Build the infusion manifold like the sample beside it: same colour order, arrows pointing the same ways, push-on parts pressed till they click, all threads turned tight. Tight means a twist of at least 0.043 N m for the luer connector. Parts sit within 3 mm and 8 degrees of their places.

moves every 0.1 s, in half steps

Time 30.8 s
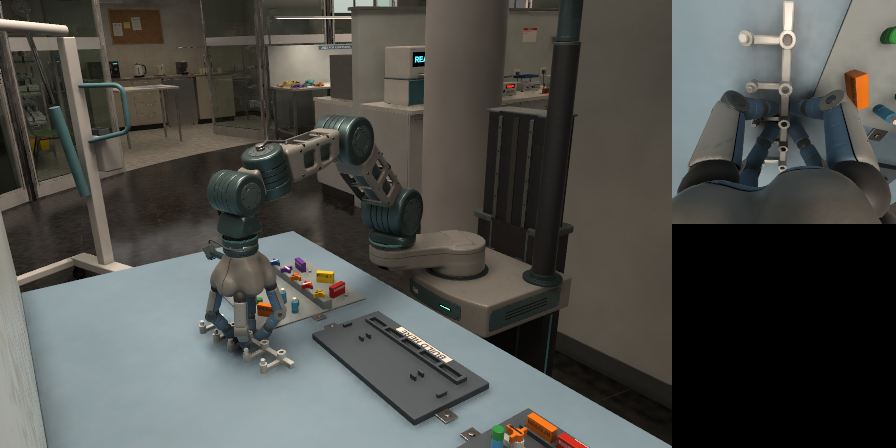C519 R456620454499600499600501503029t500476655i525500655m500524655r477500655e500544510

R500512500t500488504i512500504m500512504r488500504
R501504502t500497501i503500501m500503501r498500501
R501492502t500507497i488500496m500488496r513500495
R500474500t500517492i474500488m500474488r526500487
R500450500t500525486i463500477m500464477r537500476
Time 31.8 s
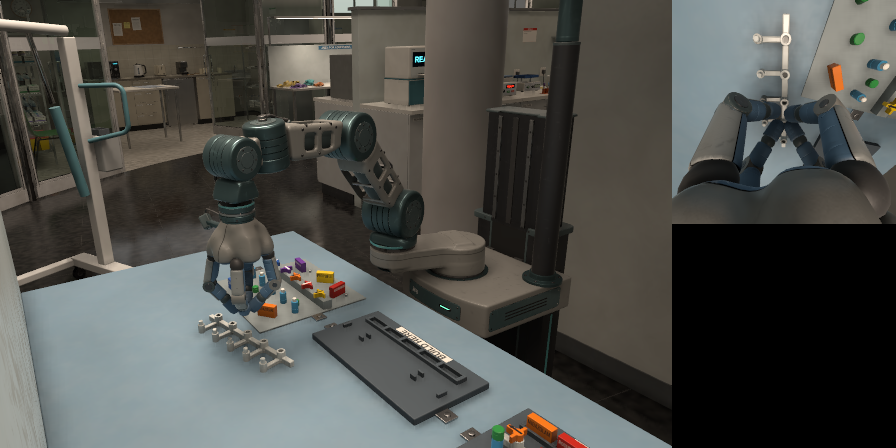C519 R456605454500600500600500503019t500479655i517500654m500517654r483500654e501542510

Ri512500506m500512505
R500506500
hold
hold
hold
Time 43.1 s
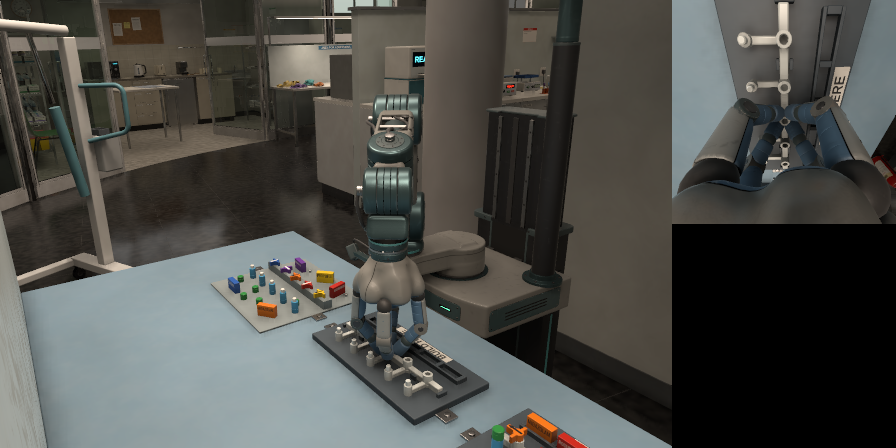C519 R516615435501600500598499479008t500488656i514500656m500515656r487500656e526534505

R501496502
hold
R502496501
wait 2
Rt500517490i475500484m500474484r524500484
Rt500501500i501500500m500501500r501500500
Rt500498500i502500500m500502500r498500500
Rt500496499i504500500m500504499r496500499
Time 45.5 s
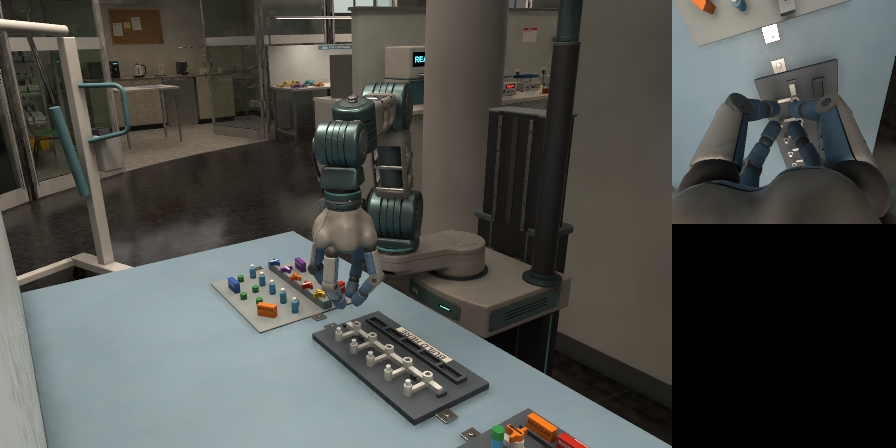C519 R497600455500600500589500454021t500480656i520500656m500520656r481500656e522529522

R416500586502534499500t500497501i503500502m500503502r497500502
R420502581502530499500
R426502573501522502500
R443502559501516502500
R458504542
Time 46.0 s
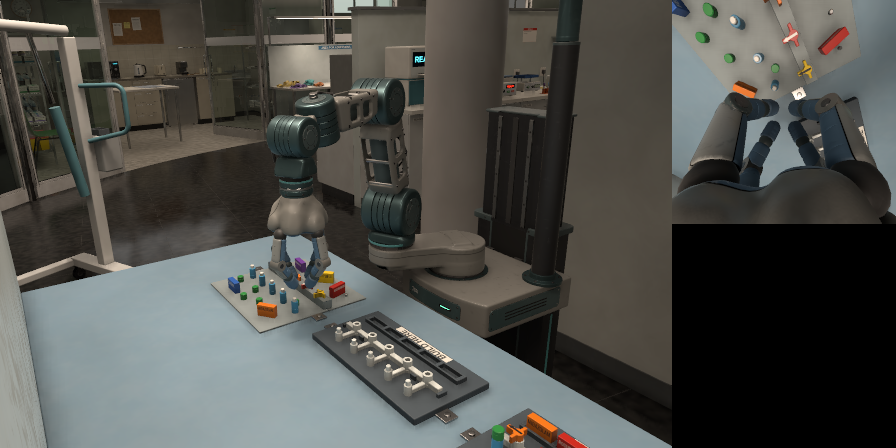C519 R478601475500600500575500434026t500477657i522500657m500522657r479500658e518528534

R476506524r499500500
R488508510
R499506502500502500500
R502504499
R500502500500500500500
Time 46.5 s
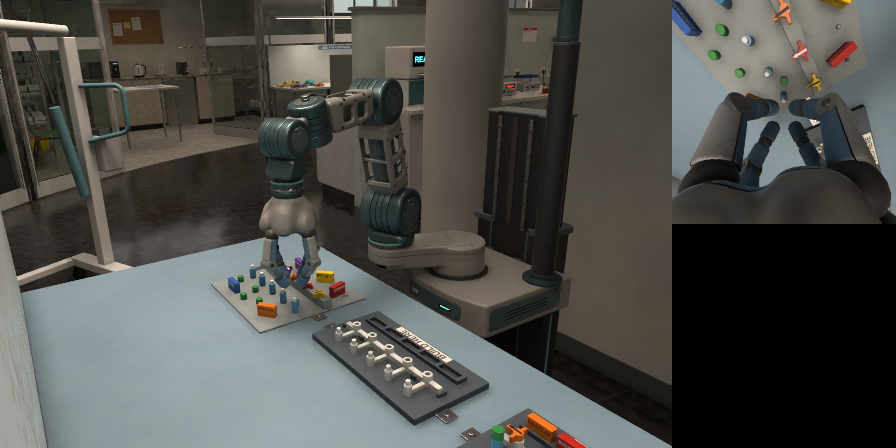C519 R475602478500600500574500433026t500477657i522500658m500523658r478500658e517528535

hold
hold
hold
R502520506
R501540510
R499550509
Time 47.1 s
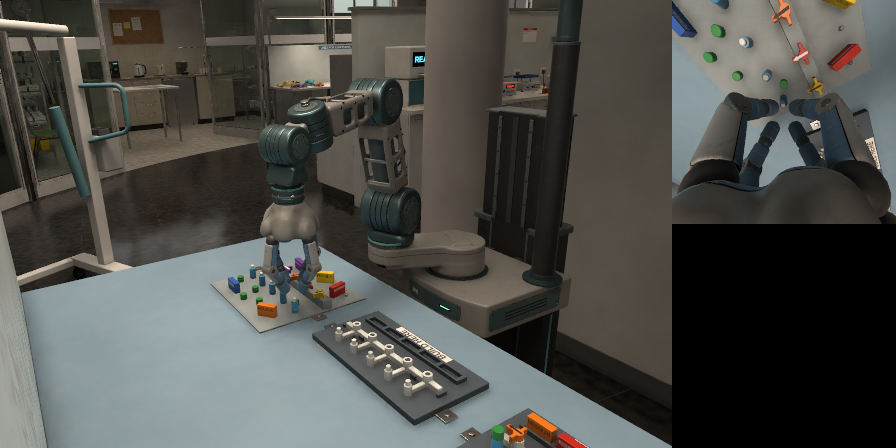C519 R475606479500600500574500433026t500477657i522500658m500523658r478500658e517528536

R499550502
R500542500
R500530500
R500518500
R500512500t500505500i495500500m500495500r505500500
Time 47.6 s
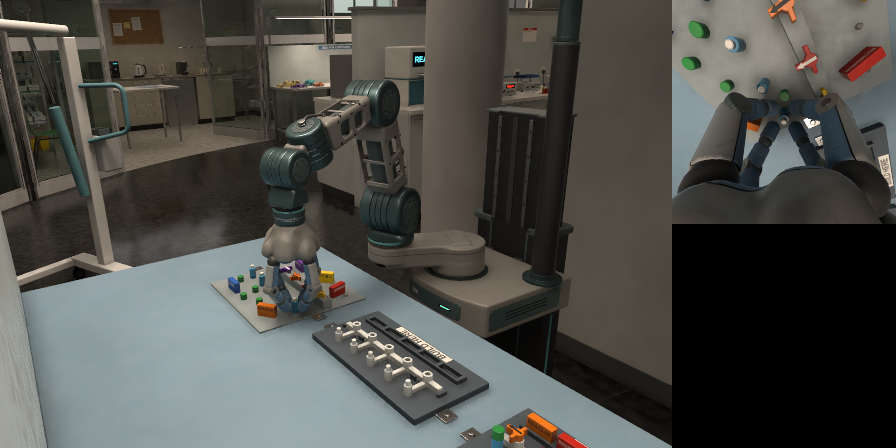C519 R475616479500600500574500433026t500477657i522500658m500523658r478500658e516529534

hold
Rt500505500i495500500m500495500r505500500
Rt500505500i495500500m500495500r505500500
Rt500505500i495500500m500495500r505500500
Rt500505500i494500500m500494500r505500500
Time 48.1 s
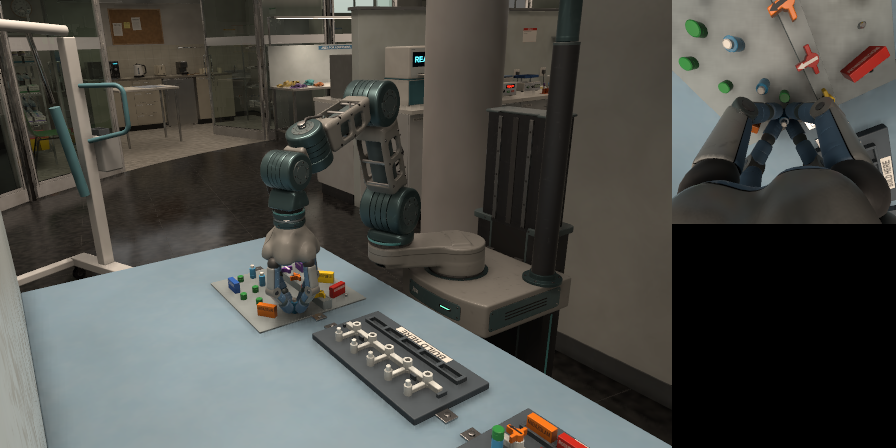C519 R474617479500600500574500433012t500485658i515500658m500516658r485500658e515529534

Rt500501499i498500499m500498499r502500499
Rt500505497i491500495m500491495r509500495
Rt500510494i484500490m500484490r516500490
Rt500513493i480500488m500480488r520500488
Rm500481489r519500489
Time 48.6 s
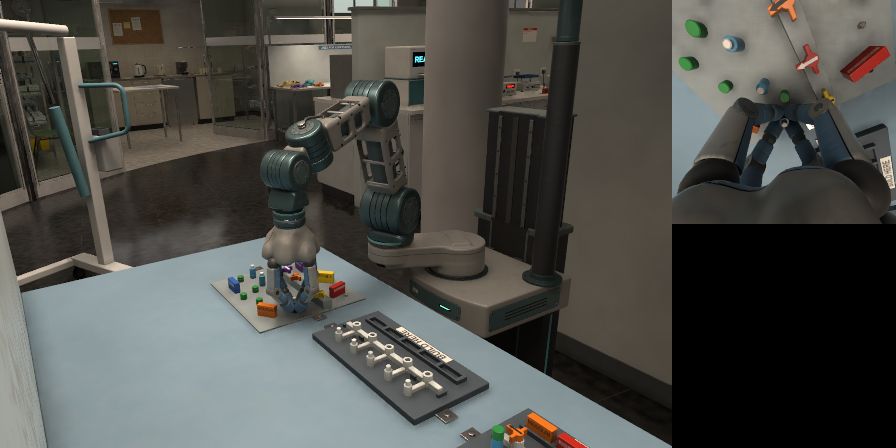C519 R474617479500600500574500433008t500487657i513500657m500514657r487500657e516529534

hold
Rt500511494
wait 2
R500492500
R500482500
R500466500
R503454497500498500500
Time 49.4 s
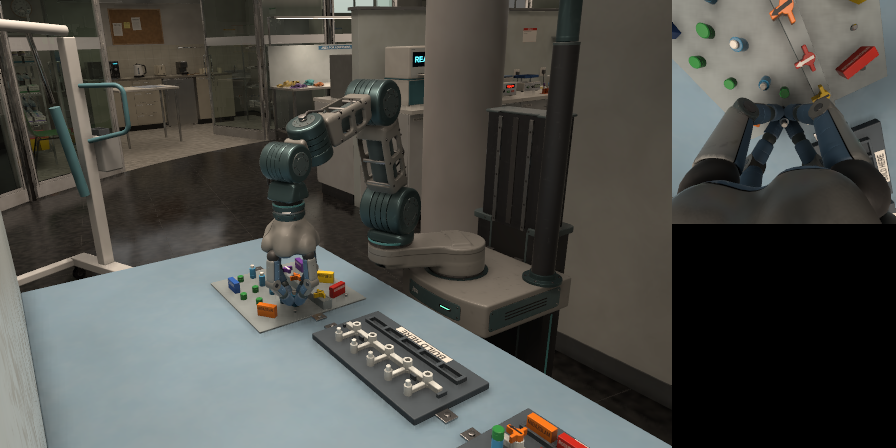C519 R474613479500600500574500433008t500487657i513500657m500514657r487500657e516529535

R514446479500488500500
R528446456500476500500
R547462429500462500500
R560480410502452499500
R568494402502442499500
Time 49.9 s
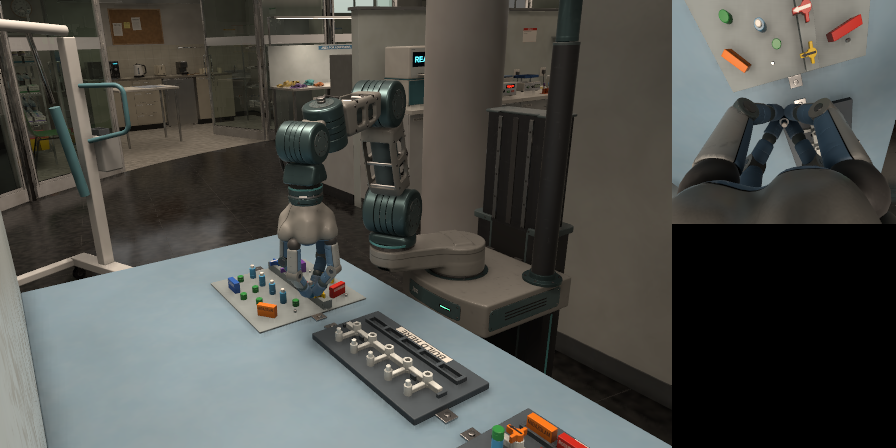C519 R485602463500600500591500459008t500487657i513500657m500514657r487500657e519529528

R570500399500436500500
R568500402498432501500
R568500400498430501500
R568502400500432500500e512526423
R568502400500434500500
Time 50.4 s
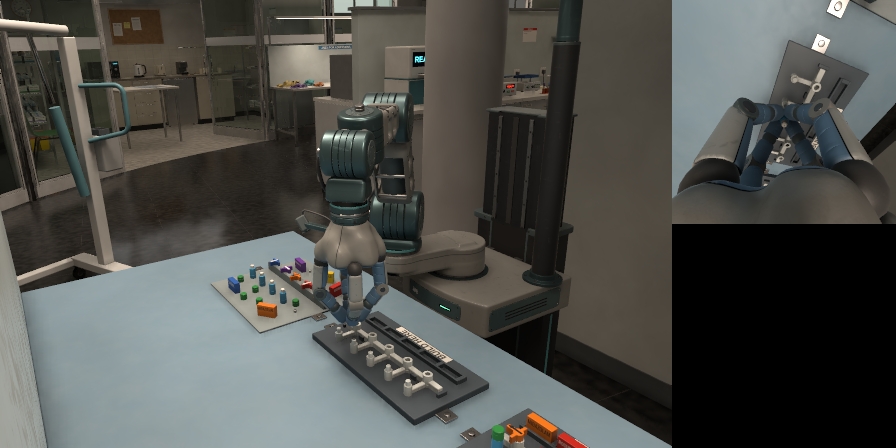C519 R503602437500600501598500519008t500487657i513500657m500514657r487500657e522533508

R566500402498436499500
R566500402498442499500
R559502411498454501500
R552504423500466500500
R539504444500480500500
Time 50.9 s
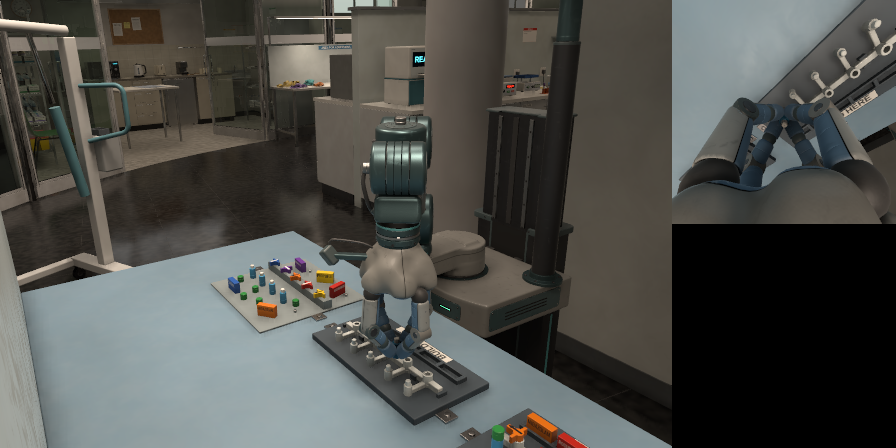C519 R519602414500600501581499558008t500487657i513500657m500514657r487500657e528542487

R526504461498490501500
R513506481
R505506494
R500506500
hold
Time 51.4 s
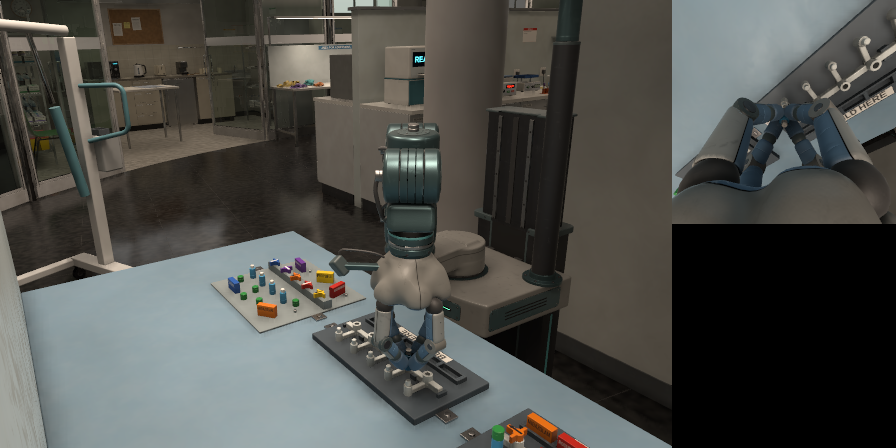C519 R522604411500600500580500560008t500487657i513500657m500514657r487500657e531544482

hold
hold
R501518502
R501532502
R500530500
R500520500
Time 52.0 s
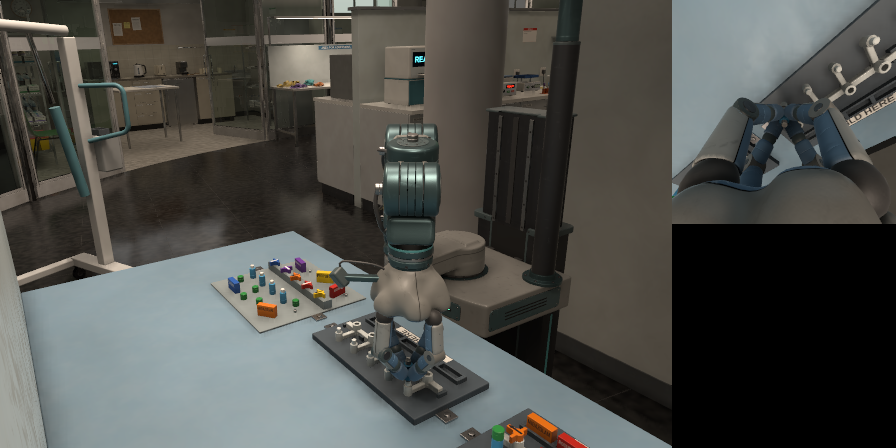C519 R521608411500600500580500560008t500487657i513500657m500514657r487500657e530545482

hold
hold
R500502500
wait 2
R500502500500514500500
R500502500500536500500
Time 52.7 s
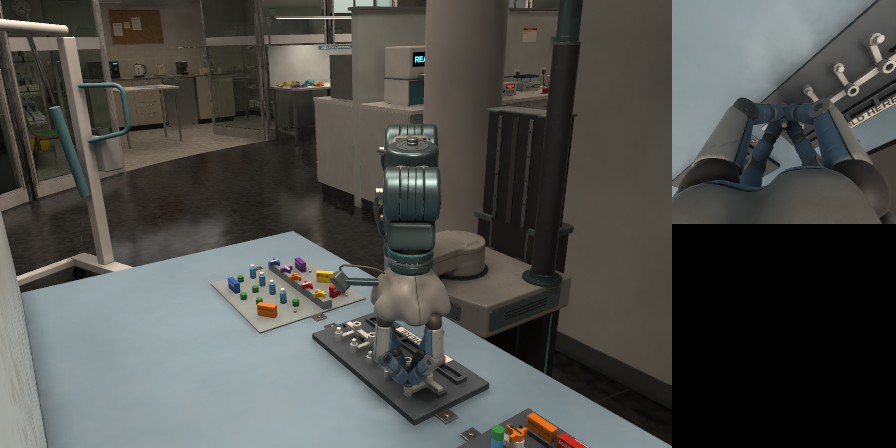C519 R522610411500600500582500557008t500487657i513500657m500513657r487500657e530545482

R500502500500570500500
R500502500500600500500
R500502500500616500500
R500502500500622500500
R500502500500622500500
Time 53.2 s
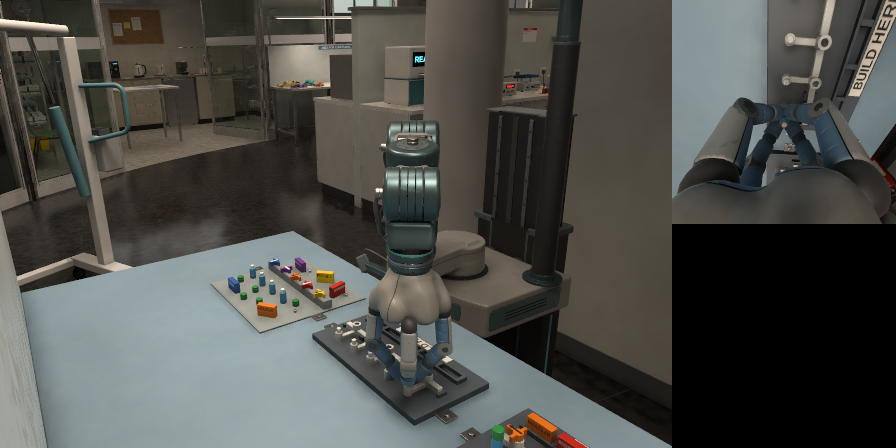C519 R522610411500600500597500476008t500487657i513500657m500513657r487500657e531543482

R500502500500620500500
R500502500500620500500
R500502500500620500500
R500502500500620500500
R500502500500618500500
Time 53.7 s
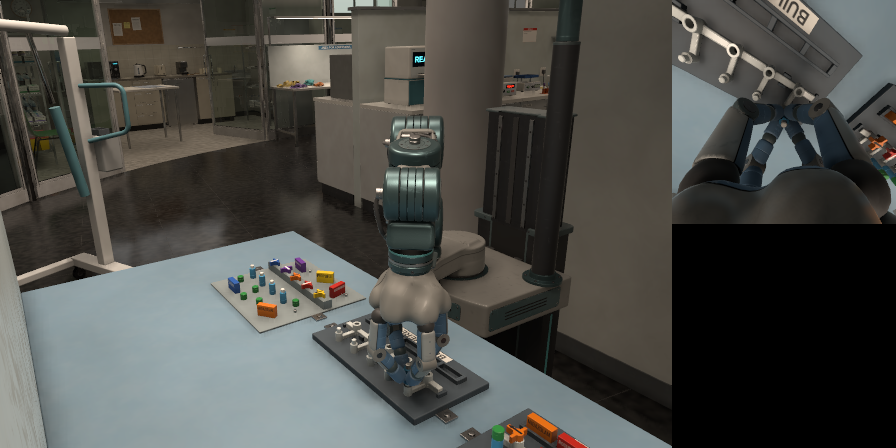C519 R522610411500600500535500406008t500487657i513500657m500513657r487500657e533541482

R500502500500618500500
R500502500500620500500
R500502500500620500500
R500502500499618498500
R500502500499618498500
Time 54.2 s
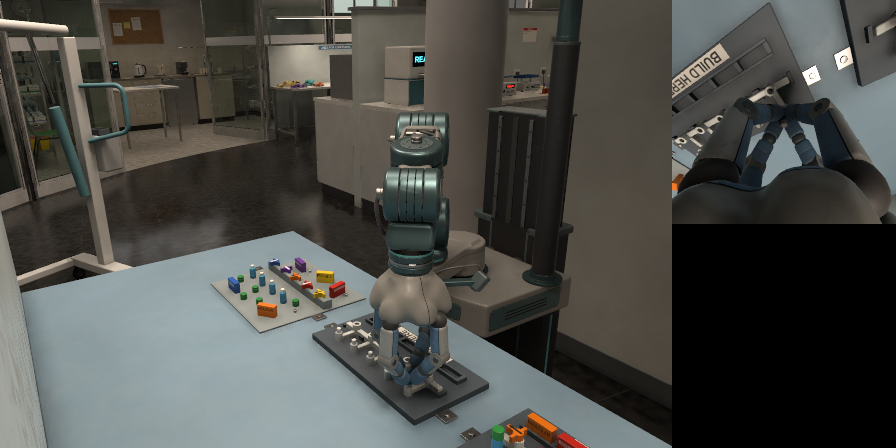C519 R522610411500600500427500432008t500487657i513500657m500514657r487500657e535540482

R500502500500620500500e503500497
R500502500500620500500
R500502500500618500500
R500502500500620500500
R500502500500614500500t500508496i485499492m500486492r514499492
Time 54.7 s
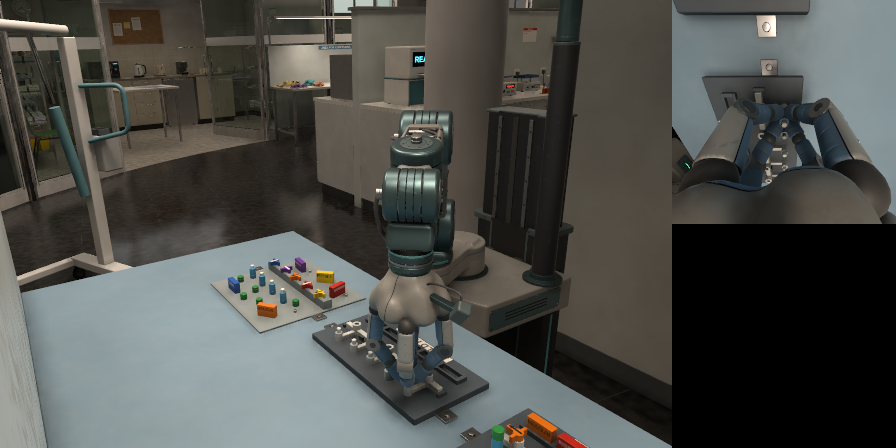C519 R522610411500600500402500521008t500487657i513500657m500514657r487500657e537539481

R500502500500588500500t500503499i495500498m500495498r505500498
R500502500500552500500t500499500i501500500m500501500r499500500
R500502500500510500500t500497500i503500500m500503500r497500500
R500502500500474500500t500495500i505500500m500505500r495500500
R500502500500432500500t500493500i507500500m500507500r493500500
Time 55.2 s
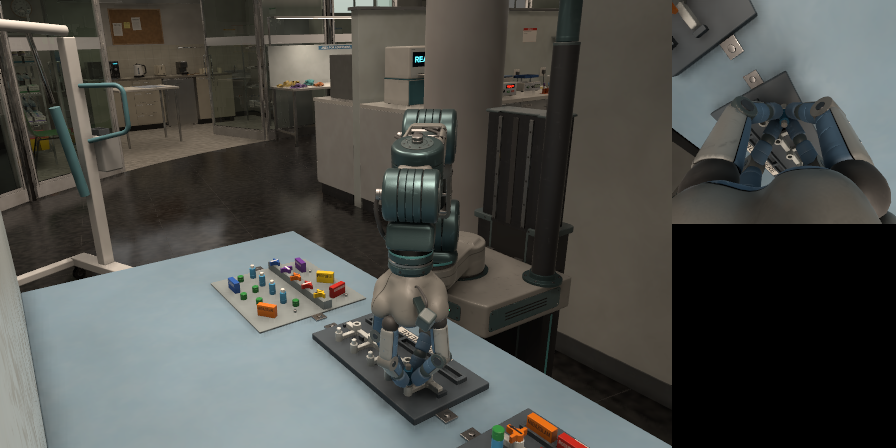C519 R522610411500600500421500562015t500483657i517500657m500517657r484500657e538538481

R500500500500400500500
R498498501500384500500m500503500
R498498501500380500500i501500500
R500500500500380500500
R500500500500380500500
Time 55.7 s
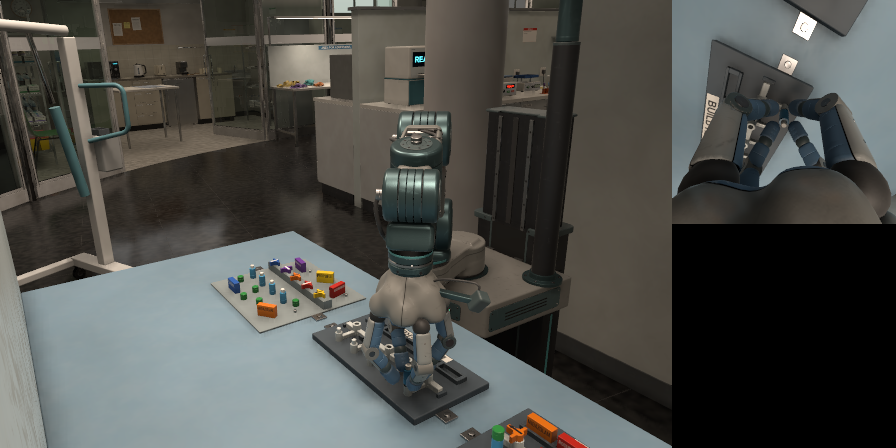C519 R522610411500600500405500468025t500478657i522500658m500522657r478500657e536539481

R500500500500382500500
R500500500500382500500
R500500500500380500500
R500500500502380499500
R500500500502382499500
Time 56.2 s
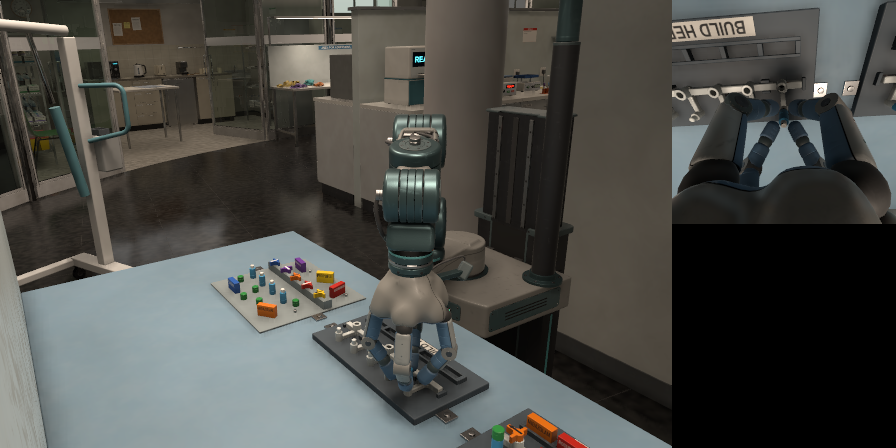C519 R522610411500600500483500401025t500478657i522500658m500522657r478500657e534541482

R500500500500382500500
R500498500500382500500
R500498500500380500500
R500500500500380500500e489512504
R501500502500382500500
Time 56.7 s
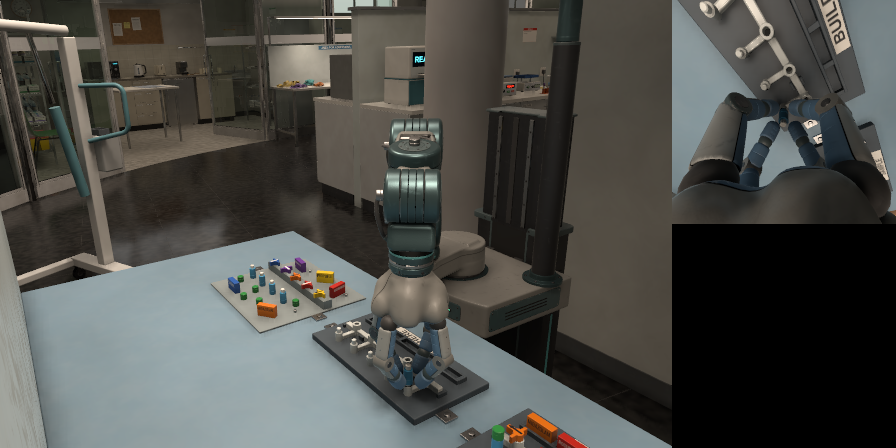C519 R522610411500600500579500438025t500478657i522500658m500522657r478500657e532543482

R499500502500382500500
R500500500500380500500
R500500500500380500500
R500498500500386500500t500504501i495500500m500495500r505500500
R500500500500414500500
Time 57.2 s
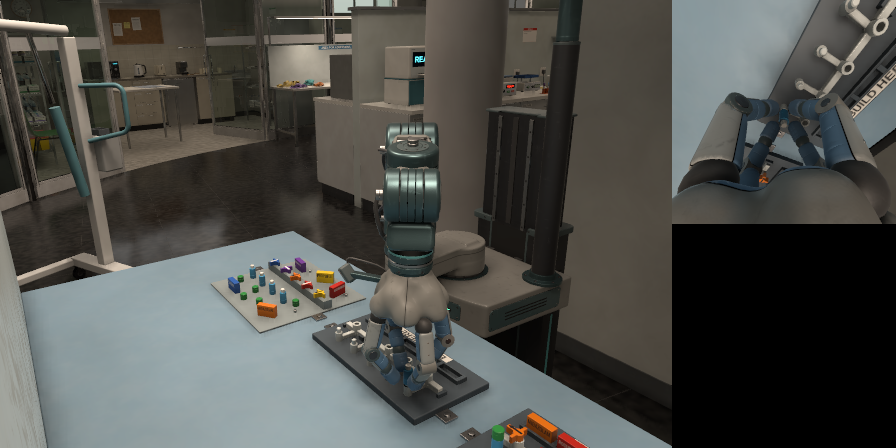C519 R522610411500600500596500529025t500478657i522500658m500522657r478500657e530544482

R500500500500448500500t500505500i495500500m500495500r505500500
R500500500500488500500t500506500i495500500m500495500r505500500
R500500500500526500500t500506500i495500500m500495500r505500500
R500500500500568500500t500505500i495500500m500495500r505500500
R500500500500600500500t500503498i496500498m500496498r503500498
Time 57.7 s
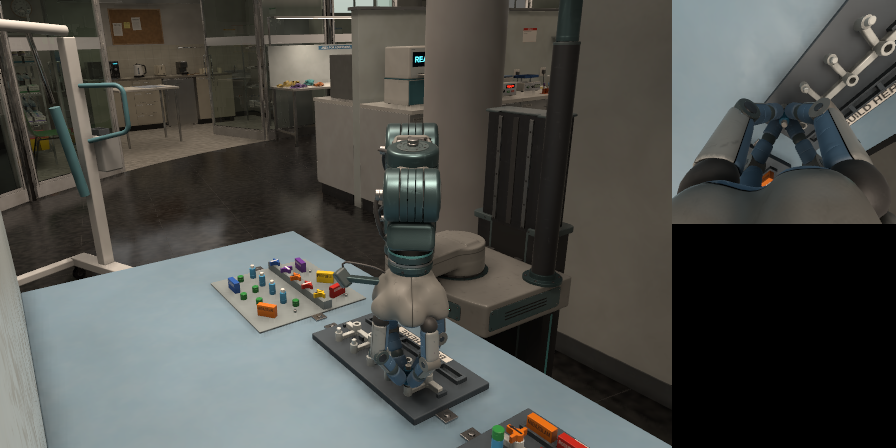C519 R521610411500600500593500538010t500486659i515500658m500515658r485500658e531544482

R500502500500616500500t500507496i489500494m500489494r510500494
R500502500500620500500t500512493i482500489m500482489r517500489
R500500500500620500500t500513492i480500488m500480488r519500489
R500500500500620500500i481500489e502498499
R500500500500620500500t500512493
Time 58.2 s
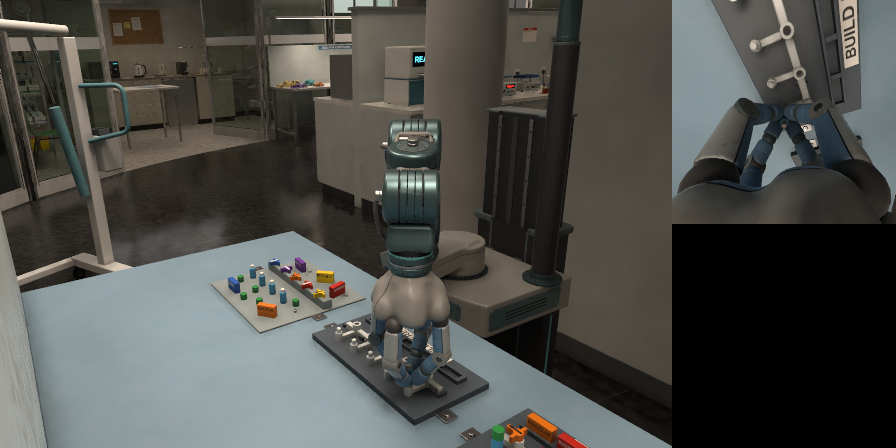C519 R522610411500600500578500438008t500487657i513500657m500514657r487500657e532543482

R500498500500620500500
R500498500500620500500
R500500500500618500500
R500498500500618500500
R500498500500620500500
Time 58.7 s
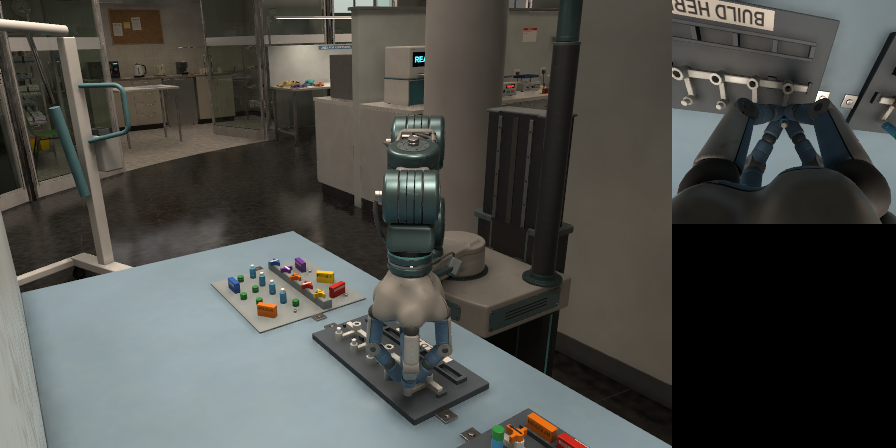C519 R522610411500600500483500402008t500487657i513500657m500514657r487500657e533541482

R500500500500620500500
R500500500500618500500
R500498500500618500500e504498499
R500498500500620500500
R500498500500620500500
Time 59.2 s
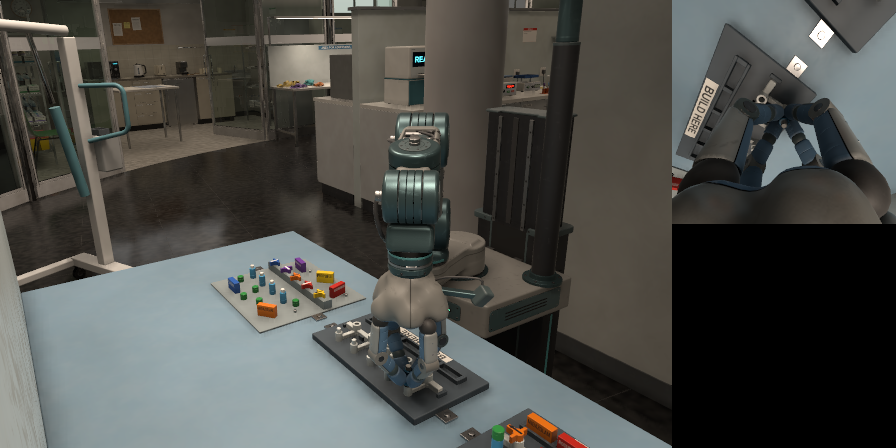C519 R522611411500600500405500468008t500487657i513500657m500514657r487500657e535540481

R500500500500620500500
R500500500500618500500
R500498500500614500500
R500498500500586500500
R500498500500554500500
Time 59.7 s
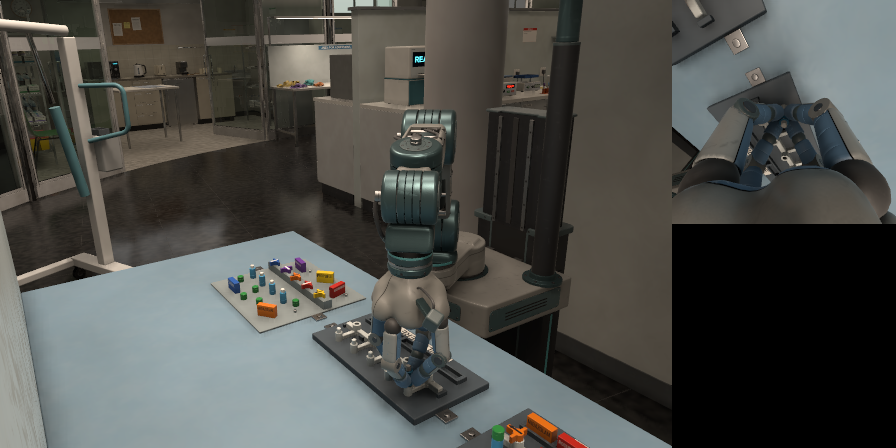C519 R522611411500600500421500562008t500487657i513500657m500514657r487500657e538538481

R500498500500526500500
hold
hold
R500498500500500500500
hold
R500498500500504500500t500506497i490500495m500490495r509500495
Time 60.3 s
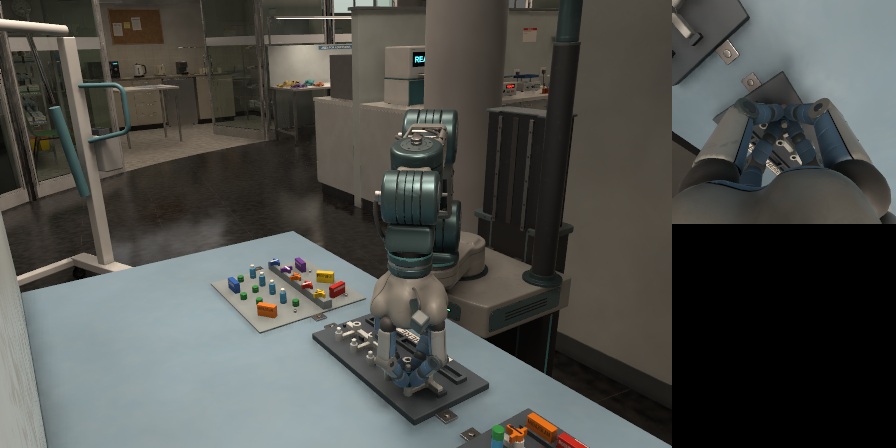C519 R522611411500600500429500571008t500487657i513500657m500514657r487500657e538538481

R500498500500512500500t500501500i501500500m500501500r501500500
R500498500500500500500t500498500i502500500m500502500r498500500
R500500500500472500500t500496500i504500500m500504500r496500500
R500500500500438500500t500493499i507500499m500506499r493500499
R500500500500406500500t500494500i506500500m500506500r493500500
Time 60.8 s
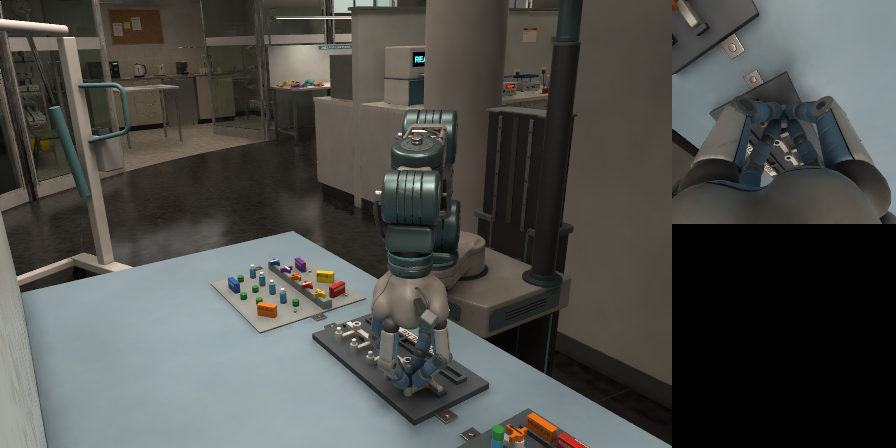C519 R522611411500600500422500563015t500483657i517500657m500517658r483500657e538539480

R499500502500388500500m500504500r496500500
R499500502500382500500
R500498500500382500500
R500498500500382500500
R500500500500380500500
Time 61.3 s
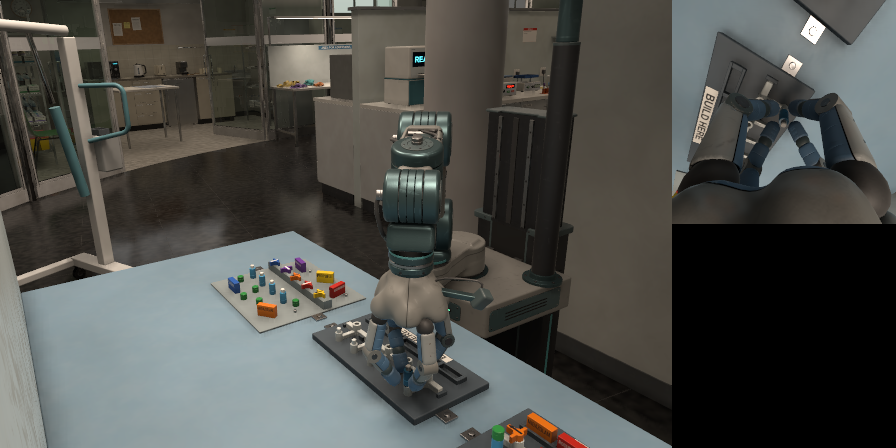C519 R522610411500600500409500458025t500479657i522500657m500522657r478500657e536539481

R500500500500380500500
R500500500500380500500
R500500500502382499500e485512505
R500500500502382499500
R498500501500382500500
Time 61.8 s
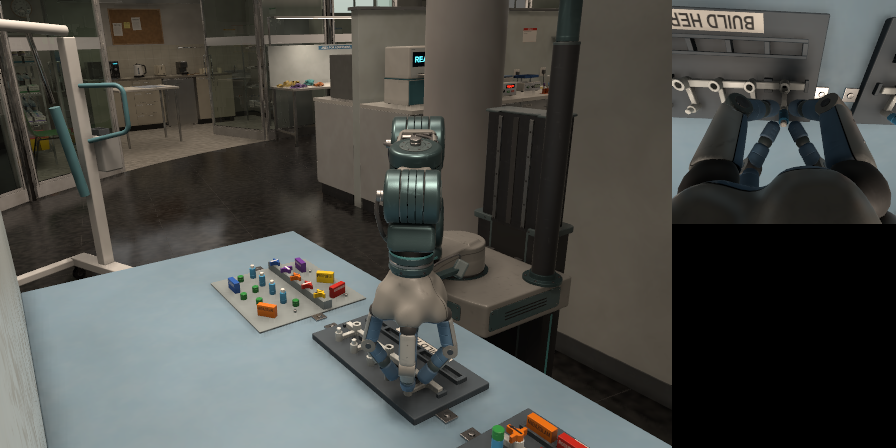C519 R522610411500600500493500400025t500479657i522500657m500522657r478500657e533542482

R500498500499380498500
R501498502500380500500
R500500500500382500500
R500500500500382500500
R500500500500382500500
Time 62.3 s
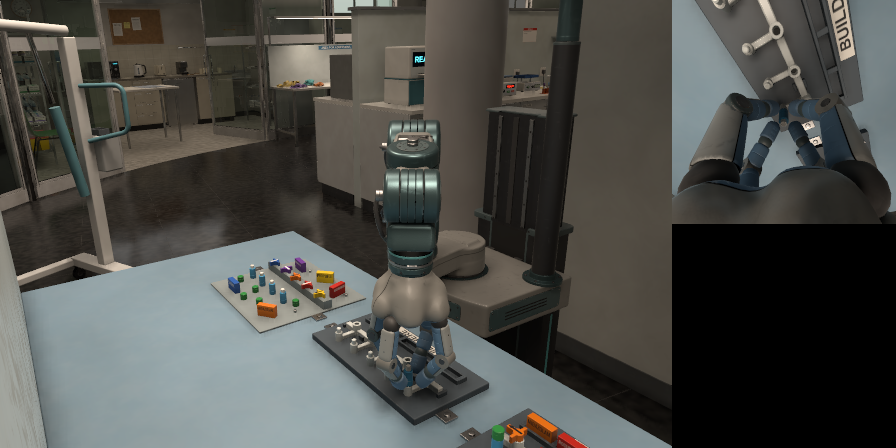C519 R522610411500600500585500447025t500479657i522500657m500522657r478500657e531543482

R500500500500380500500
R500498500500380500500
R500498500500382500500
R500500500500398500500t500504500i495500500m500495500r504500500
R501500502500428500500
